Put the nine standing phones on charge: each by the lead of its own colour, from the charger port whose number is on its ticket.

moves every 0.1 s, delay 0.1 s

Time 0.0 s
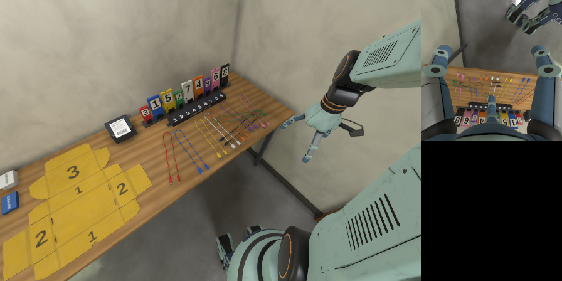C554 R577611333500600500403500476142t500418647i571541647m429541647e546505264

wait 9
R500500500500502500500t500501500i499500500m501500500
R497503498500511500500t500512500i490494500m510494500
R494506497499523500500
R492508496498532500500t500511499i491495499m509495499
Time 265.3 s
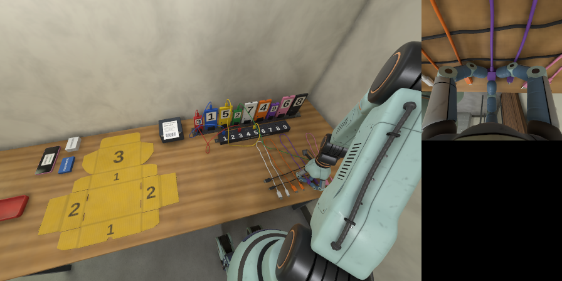C554 R611680321505598483597491476017t500484632i515508632m486509630e583538310

Rm503498500
Rt500503499i496497498
R500497500m503498499
R500489500t500503498
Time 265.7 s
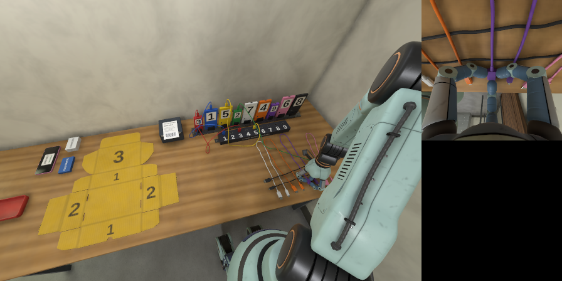C554 R611679321505598483597491476016t500484632i514509632m486509631e583538310

R500479500t500504498i495497497m504497498
R500472500
R500463501500498501500
R500452505500495502500
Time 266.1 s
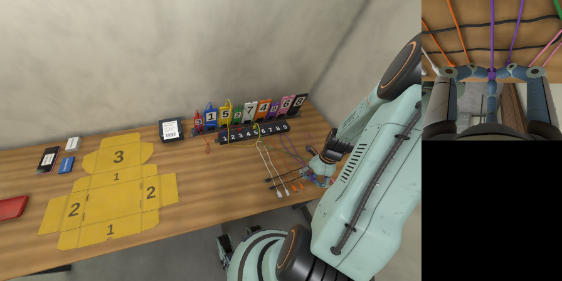C554 R611665321505599484597492478016t500484632i514509632m486508631e578530303

R499451514502487503500
R497461526506475504500
R496474535508466505500
R497484538508463505500
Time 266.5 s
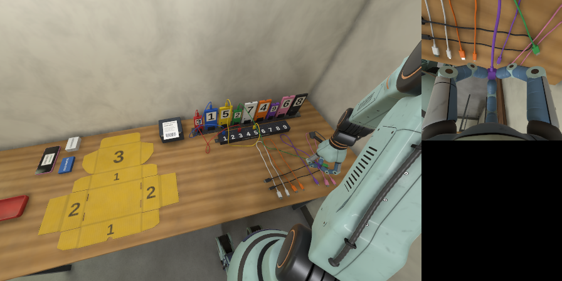C554 R609650333503600494599498517016t500484632i514509632m486508631e571521296

R497489540508461504500
R497491540509461502500
R497491539510461501500
R496490540510461500500
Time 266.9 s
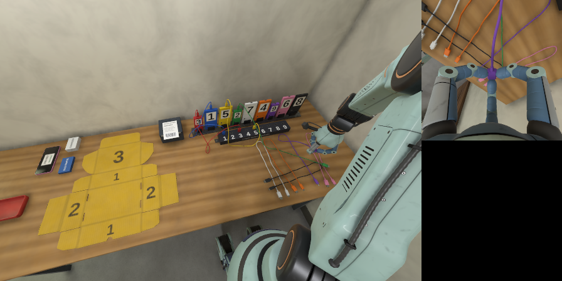C554 R608646349501600507578495562015t500484632i514509632m486508631e571522297

R496490539510462499500
R497490540511461497500
R497491539512461496500
R496491539512461494500
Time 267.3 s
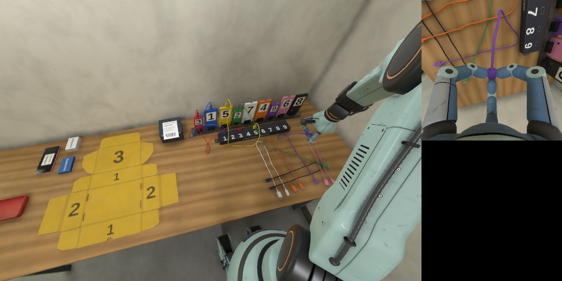C554 R606641369496597523524479595015t500484632i514509632m486508631e571524300

R496491539512462493500
R497490539512463492500
R497490539513463490500
R497490539513463489500
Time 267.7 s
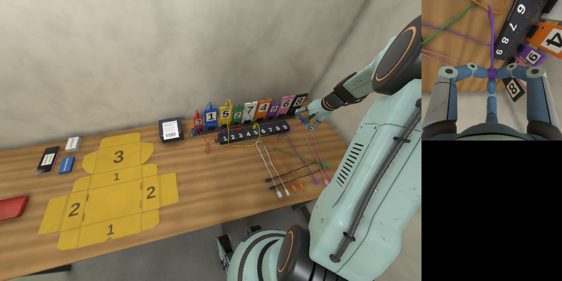C554 R604637386492593536467463587015t500484632i514509632m486508631e572527304

R496491539513464488500
R496491540514465486500
R497491540515465485500
R497491539515466484500
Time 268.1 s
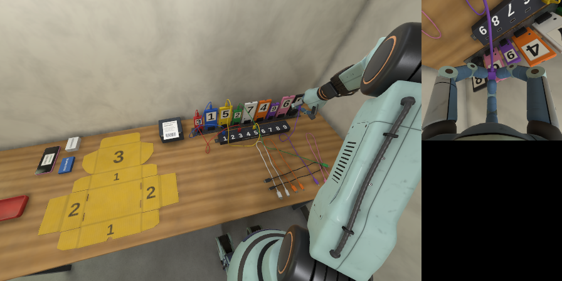C554 R603633402489587547427460555015t500484632i514509632m486508631e573533309

R496496540514470485500
R494504541511477488500
R493511538507486492500
R493515532
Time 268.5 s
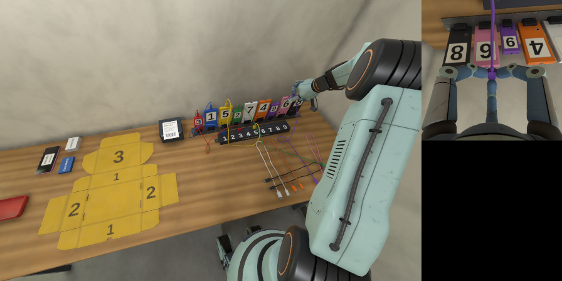C554 R601634419485582556407470520015t500484632i514509632m486508631e575542317

R495513521502499499500
R498507509
R499501502
hold
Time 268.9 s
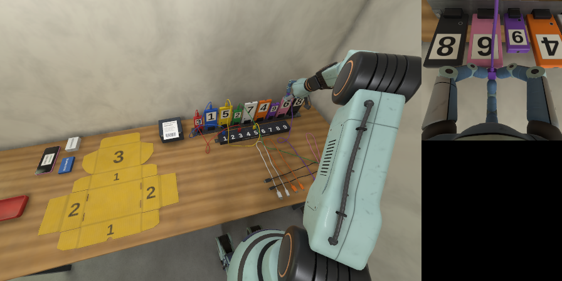C554 R599637425486581557406470518015t500484632i514509632m486508631e575547320

hold
Ri496496497m504499497
hold
hold
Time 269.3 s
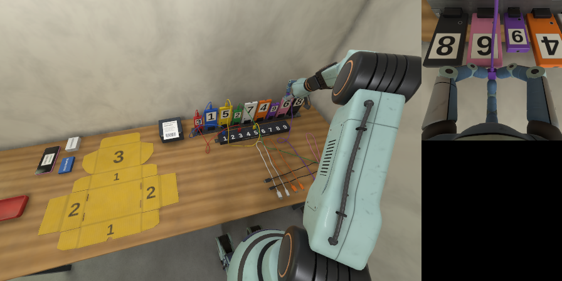C554 R599637425486581557406470519015t500484632i514509632m487509631e575547320

hold
hold
hold
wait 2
R500503500491499498500
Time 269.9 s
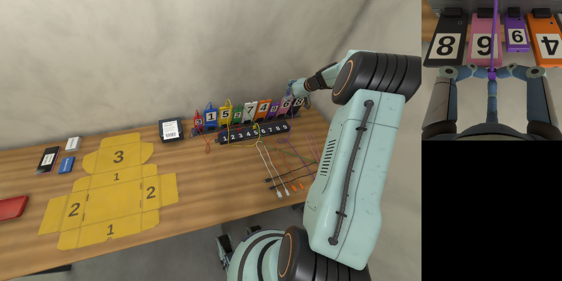C554 R599637425486582556406471519015t500484632i514509632m487509631e575547320

R500506500483499497500t500505497i493495495m506496496
R500507500485501496500t500506497i492494495m507495496
R501506499491501497500
R500505499496500498500i493494495m505496497
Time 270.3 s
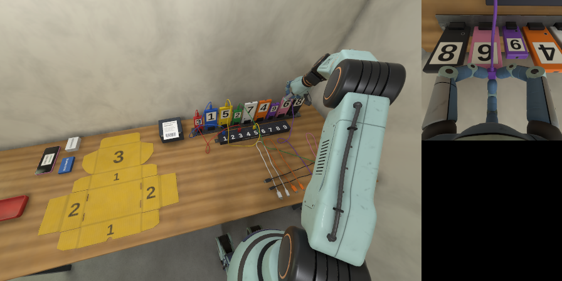C554 R600640424490591540405479524013t500485632i513509632m489507631e574553324

R500505499t500504498i495496497m503498498
R500504498t500501499i498499499m501500499
R500505498501500501500t500499500i501500500m499501500
R500506498507499504500t500497500i503501500m498502500
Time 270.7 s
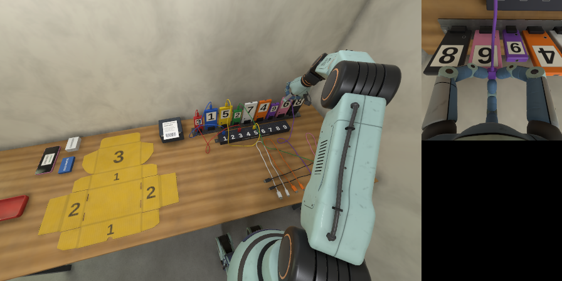C554 R599640424489590541405478523015t500484632i513510632m487508630e574553325

R500506499513498506500t500497500
R500505500517500505500
R500504500518502503500t500501500i500499500m501500501
R500504500517502502500i499499500m502499501
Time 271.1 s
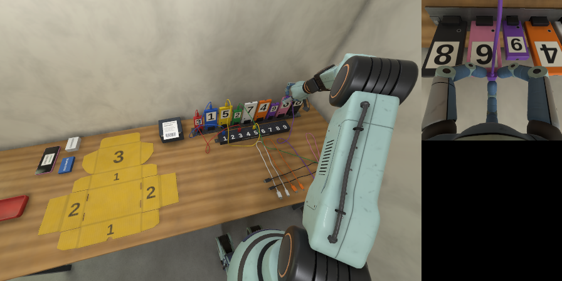C554 R599641424484577562407467516019t500482632i515510632m485509630e576548321

R501503500514501502500t500504501i497497501m497501503
R501502501508501502500t500504501
R501501502503500501500t500501500i500499499m500499500
R500499502501500500500t500501499i498499497m504497498
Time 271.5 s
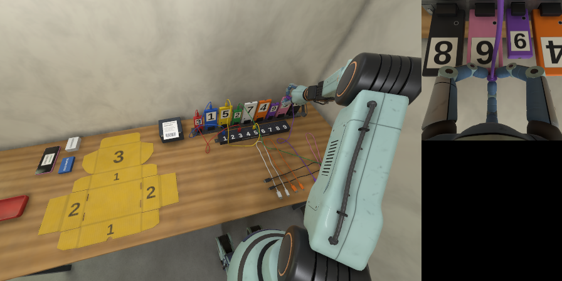C554 R599642424483570569408464514017t500484632i513508633m483510632e577547320

Ri497499497
R500498502t500503498i496498497m506496497
Rt500504498i495498498m506496497
Rt500504498i495497498
